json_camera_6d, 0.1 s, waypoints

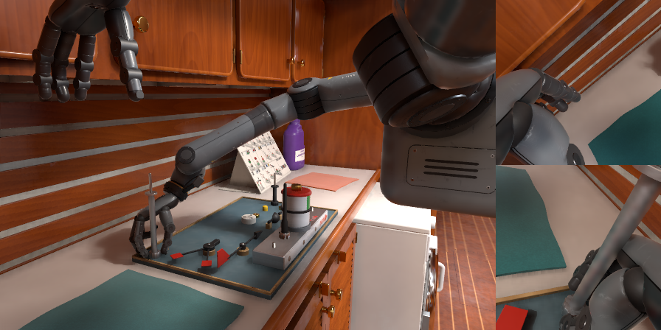R -224 202 842, 8 99 -11, -92 3 -38, 27, tips 17 25 123, 26 69 124, 6 68 124, -13 41 67. L -182 -93 436, 0 98 20, 87 10 -49, 96, tips 17 13 122, 29 -106 123, 6 -107 125, -18 -107 121. Base. Camera 390, -1 -98 -20
{"right": {"position": [-0.224, 0.202, 0.842], "rotation": [0.374, -0.128, -0.919, -0.924, 0.031, -0.380], "gripper": 0.027, "thumb": [0.017, 0.025, 0.123], "index": [0.026, 0.069, 0.124], "middle": [0.006, 0.068, 0.124], "ring": [-0.013, 0.041, 0.067]}, "left": {"position": [-0.182, -0.093, 0.436], "rotation": [0.501, -0.175, 0.847, 0.865, 0.098, -0.492], "gripper": 0.096, "thumb": [0.017, 0.013, 0.122], "index": [0.029, -0.106, 0.123], "middle": [0.006, -0.107, 0.125], "ring": [-0.018, -0.107, 0.121]}, "base": [0.000, 0.000, 0.000]}

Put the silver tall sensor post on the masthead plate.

{"right": {"position": [-0.222, 0.204, 0.843], "rotation": [0.368, -0.121, -0.922, -0.926, 0.045, -0.375], "gripper": 0.018, "thumb": [0.017, 0.028, 0.123], "index": [0.025, 0.063, 0.125], "middle": [0.006, 0.061, 0.125], "ring": [-0.013, 0.041, 0.067]}, "left": {"position": [-0.182, -0.093, 0.436], "rotation": [0.500, -0.172, 0.849, 0.866, 0.093, -0.491], "gripper": 0.096, "thumb": [0.017, 0.013, 0.122], "index": [0.029, -0.106, 0.123], "middle": [0.006, -0.107, 0.125], "ring": [-0.018, -0.107, 0.121]}, "base": [0.000, 0.000, 0.000]}
